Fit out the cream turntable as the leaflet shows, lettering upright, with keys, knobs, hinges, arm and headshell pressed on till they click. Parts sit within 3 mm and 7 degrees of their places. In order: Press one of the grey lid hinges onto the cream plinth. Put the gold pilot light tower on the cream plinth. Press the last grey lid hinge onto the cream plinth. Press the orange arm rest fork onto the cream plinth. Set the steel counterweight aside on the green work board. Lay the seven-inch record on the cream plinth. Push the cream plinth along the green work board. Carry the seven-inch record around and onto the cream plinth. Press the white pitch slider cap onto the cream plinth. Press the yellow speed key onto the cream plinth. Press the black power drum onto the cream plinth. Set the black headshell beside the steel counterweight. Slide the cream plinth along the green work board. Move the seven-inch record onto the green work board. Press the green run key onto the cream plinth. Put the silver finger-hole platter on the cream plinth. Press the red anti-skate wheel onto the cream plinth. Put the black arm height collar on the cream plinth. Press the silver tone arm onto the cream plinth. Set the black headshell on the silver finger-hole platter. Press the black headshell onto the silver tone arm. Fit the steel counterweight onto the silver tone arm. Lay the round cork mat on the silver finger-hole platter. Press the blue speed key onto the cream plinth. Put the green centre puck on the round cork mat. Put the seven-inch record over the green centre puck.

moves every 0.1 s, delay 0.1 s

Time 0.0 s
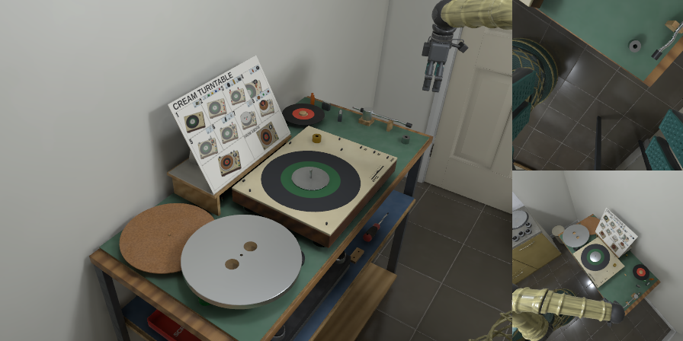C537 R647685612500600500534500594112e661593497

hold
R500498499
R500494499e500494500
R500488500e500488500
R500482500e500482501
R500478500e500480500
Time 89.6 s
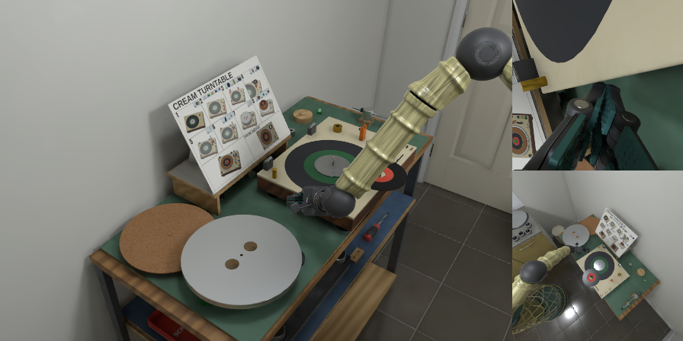C537 R531740527460559571496576435003e628612501

R513504519
R512504519
R513504520
R514504521
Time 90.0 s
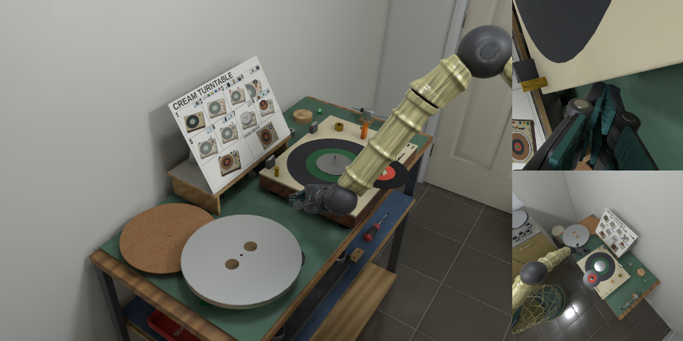C537 R533740530460559571496576435003e630611503

R514504522
R514504522
R514504522
R514504522
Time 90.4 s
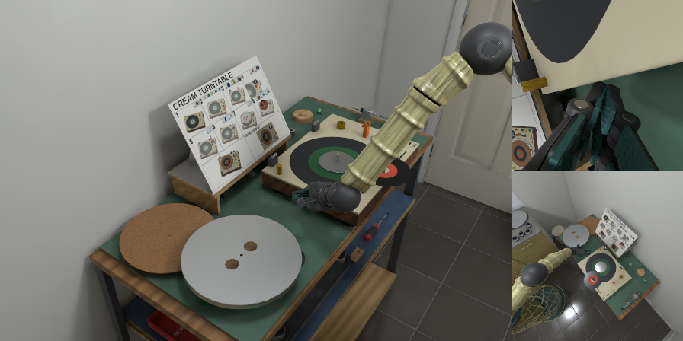C537 R535740532460559571496576435003e631611505

R514504522
R514504521
R514504521
R514504521
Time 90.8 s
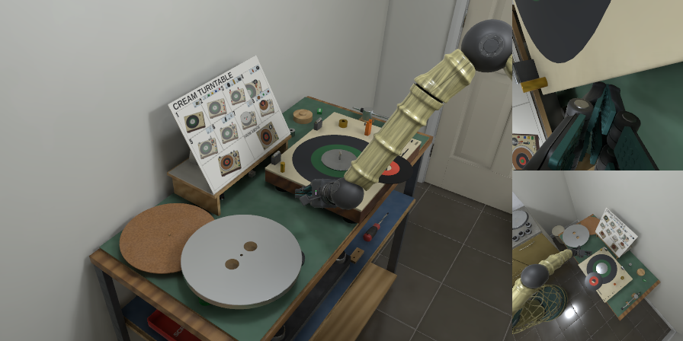C537 R538740535460559571496576435003e633610507

R514504522
R514504522
R514504523
R516504525
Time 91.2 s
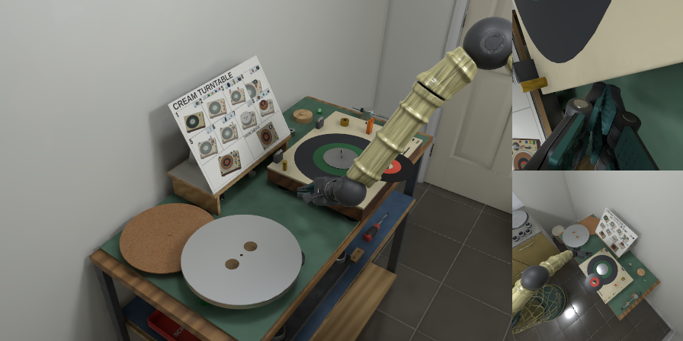C537 R540740537460559570496575434004e635609509

R515504524
R514504522
R513504520
R513504520
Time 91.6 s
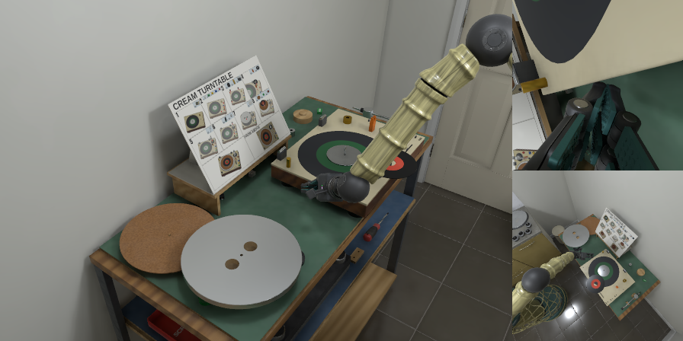C537 R543740542460559571496576435003e637609512

R514504521
R515504522
R515504522
R514504521
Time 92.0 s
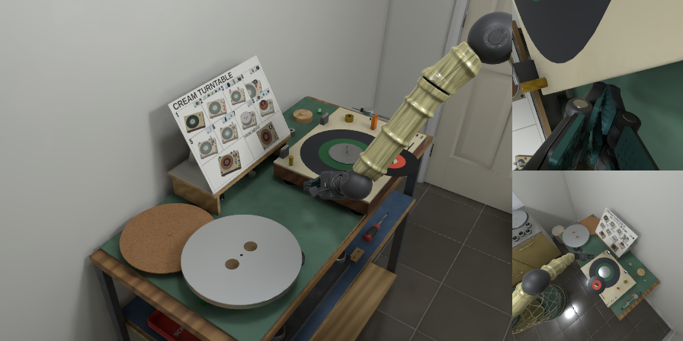C537 R545740544460559571496576435003e638608514

R514504521
R514504521
R514504521
R512504519
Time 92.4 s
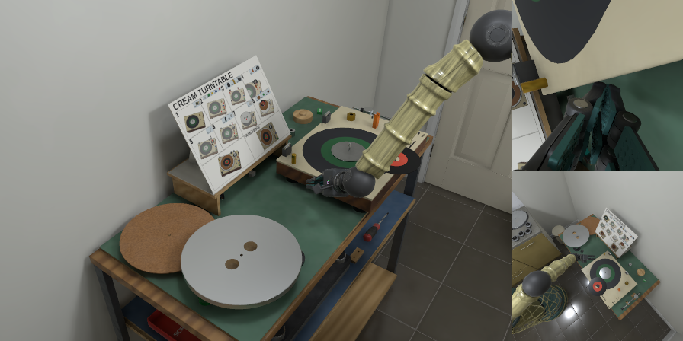C537 R548740547460559571496576435003e640607516

hold
hold
R503504505
R499501498
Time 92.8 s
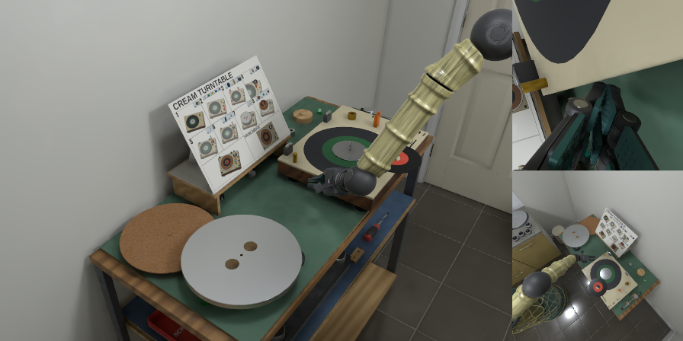C537 R549740548461559571496576435003e641607516

R496491495502499498500e496492489
R491479493504494497500e500483487
R477476482509482494500e496483481
R465483473514470491500e489490476
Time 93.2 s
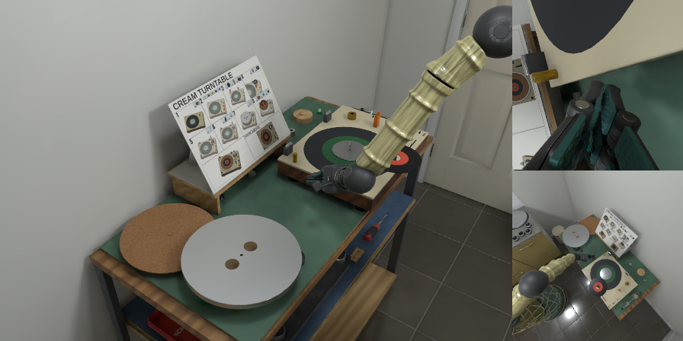C537 R544733545455556570507580440004e639603511

R459488470519466491500
R459490472521467492500
R461489472523467493500
R462489472525468494500
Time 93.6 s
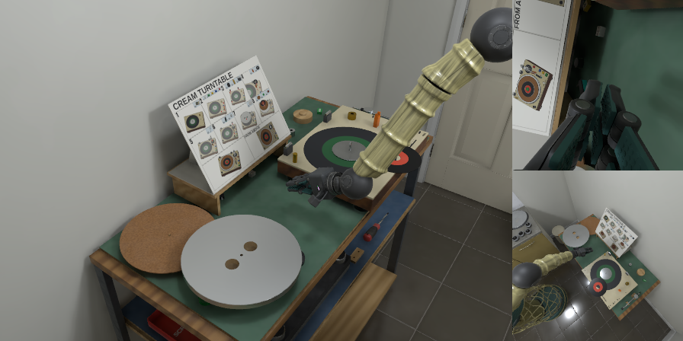C537 R526728532430544556540589479004e633602500

R463491473526471496500
R466494476525474498500
R478506484517483499500
R490517493507493500500
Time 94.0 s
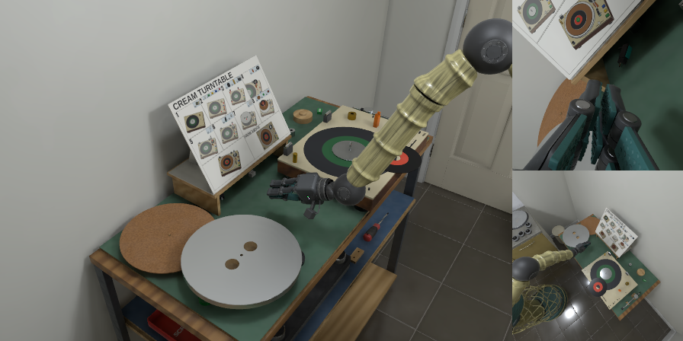C537 R513726523415532542544587522004e628605494

R498515498502498500500
hold
hold
hold
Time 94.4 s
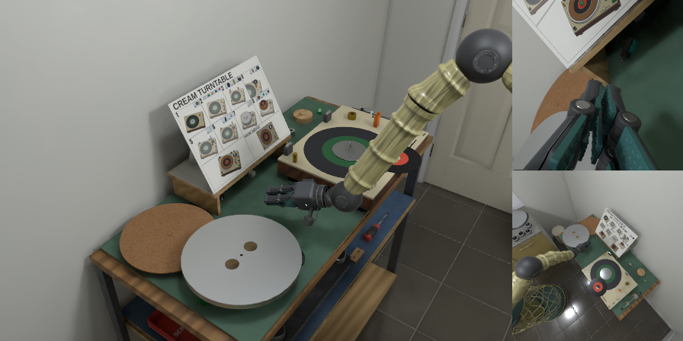C537 R512730522414531540543586527004e625610493

hold
hold
hold
R505487501499500501500e505489499
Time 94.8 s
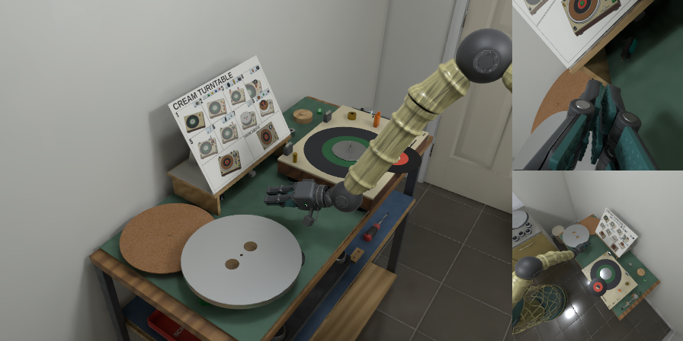C537 R512730522414531540543586527004e625610493

R514477504499501501540
R533480510498503502500
R551491515497504504500
R559497518496504505500
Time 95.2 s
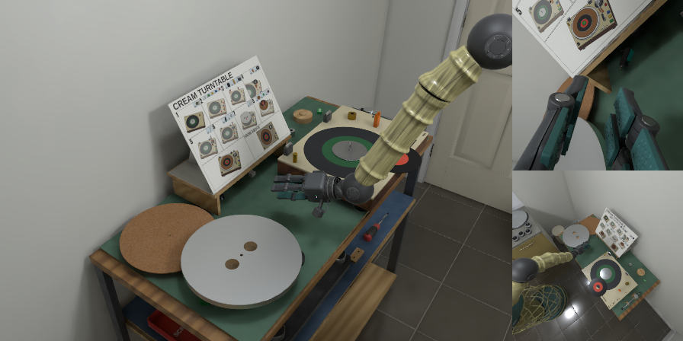C537 R522723525414530542542588524043e630603495

R560499519496504504500
R560498518496504504500e527487528
R560498517496504504500
R560497517496505504500
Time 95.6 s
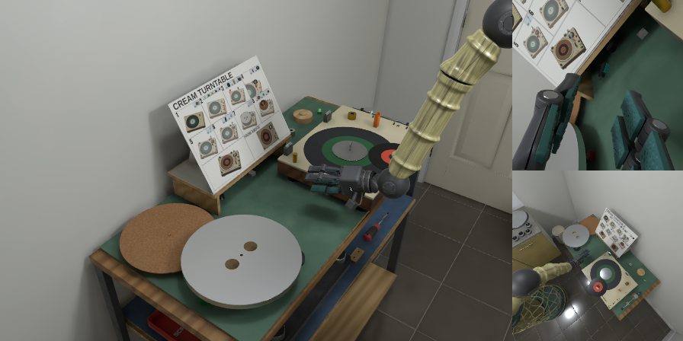C537 R548723532415527545537591516044e642596508

R560498518496505505500
R561498519497504505500e531495530
R561498519497504505500e532496529
R560498517496504505500e533497529
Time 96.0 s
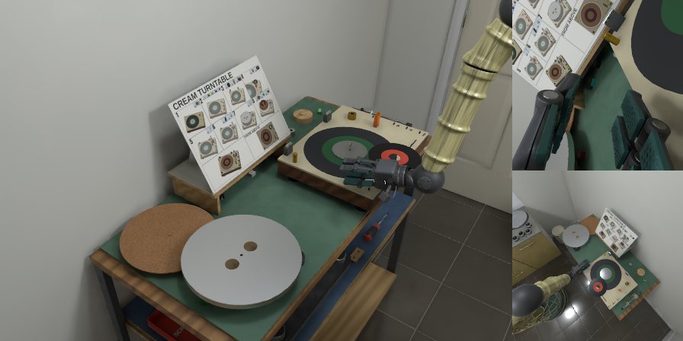C537 R574721540416524549532594509044e655592521

R560498517496504505500e536499530
R560498519497505505500
R560498519497505505500
R560498518496504505500
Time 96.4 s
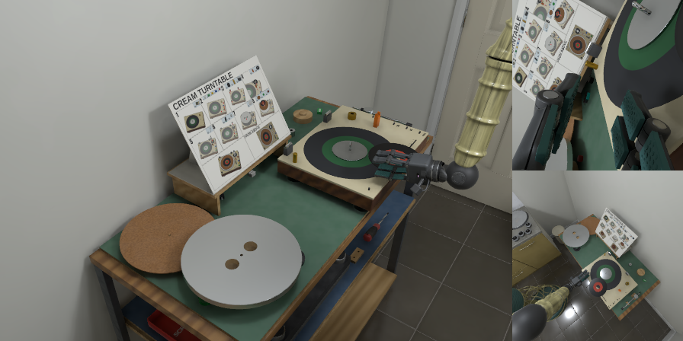C537 R600720547418521553525597501044e671592533

R560498518496504505500e543501525
R561498518497504505500e543502523
R559498517497504505500e544503521
R553501516497504505500e541506520
